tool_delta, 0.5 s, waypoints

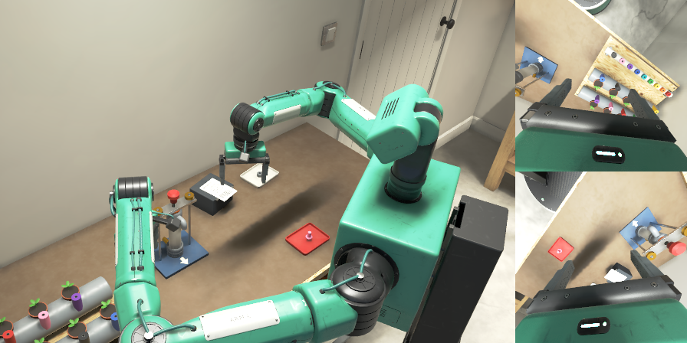R 29 1004 1256, 0 100 0, -99 0 -15, 110. L -213 996 917, 0 100 0, -41 0 -91, 110. Base. Camera 1346, 4 61 79, 100 -7 0

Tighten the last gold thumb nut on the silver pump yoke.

R500502500500500499500 L500501500 B500500500
